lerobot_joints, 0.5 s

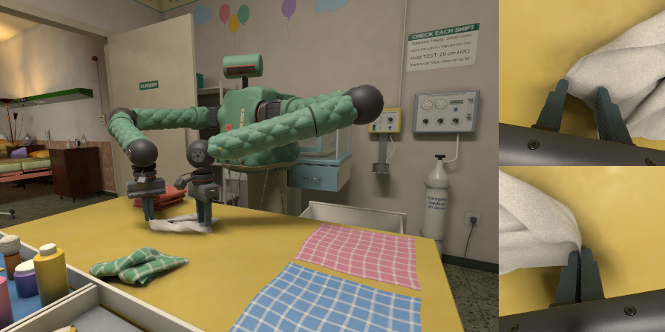R joints 90 8 -103 84 91 -76 6, 773 189 857, 0 0 -100, 94 -34 0, 2. L joints 94 63 -109 115 84 -74 43, 680 358 854, 0 0 -100, -16 -99 0, 32. Torso joints 648. Base. Camera 1159 957 1143, -75 -64 -16, -65 76 -2
{"right_j1.pos": 89.9, "right_j2.pos": 7.7, "right_j3.pos": -103.4, "right_j4.pos": 84.2, "right_j5.pos": 90.9, "right_j6.pos": -76.1, "right_j7.pos": 6.3, "right_grip.pos": 2, "left_j1.pos": 93.9, "left_j2.pos": 63.4, "left_j3.pos": -109.4, "left_j4.pos": 115.0, "left_j5.pos": 84.1, "left_j6.pos": -74.5, "left_j7.pos": 42.7, "left_grip.pos": 29, "t1.pos": 647.7, "forward.pos": 0.0, "left.pos": 0.0, "turn_left.pos": 0.0}

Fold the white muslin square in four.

{"right_j1.pos": 89.9, "right_j2.pos": 7.7, "right_j3.pos": -103.4, "right_j4.pos": 84.2, "right_j5.pos": 90.9, "right_j6.pos": -76.1, "right_j7.pos": 6.3, "right_grip.pos": 0, "left_j1.pos": 93.2, "left_j2.pos": 62.8, "left_j3.pos": -110.4, "left_j4.pos": 114.4, "left_j5.pos": 83.3, "left_j6.pos": -73.1, "left_j7.pos": 47.0, "left_grip.pos": 29, "t1.pos": 648.0, "forward.pos": 0.0, "left.pos": 0.0, "turn_left.pos": 0.0}
